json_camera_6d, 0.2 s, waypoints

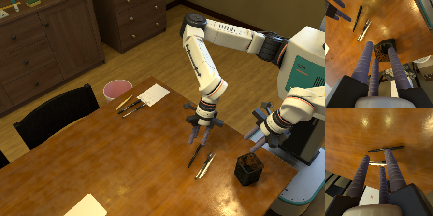R 138 130 1109, -18 85 50, -5 -52 85, 44. L 325 127 987, -32 57 76, 91 -4 41, 44. Camera 975, -5 -70 -71
{"right": {"position": [0.138, 0.130, 1.109], "rotation": [-0.982, -0.132, -0.134, -0.047, -0.518, 0.854], "gripper": 0.044}, "left": {"position": [0.325, 0.127, 0.987], "rotation": [-0.263, -0.823, 0.504, 0.911, -0.039, 0.410], "gripper": 0.044}}

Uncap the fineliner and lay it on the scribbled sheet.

{"right": {"position": [0.139, 0.141, 1.103], "rotation": [-0.986, -0.132, -0.104, -0.021, -0.516, 0.856], "gripper": 0.044}, "left": {"position": [0.324, 0.129, 0.988], "rotation": [-0.255, -0.815, 0.520, 0.916, -0.032, 0.400], "gripper": 0.044}}
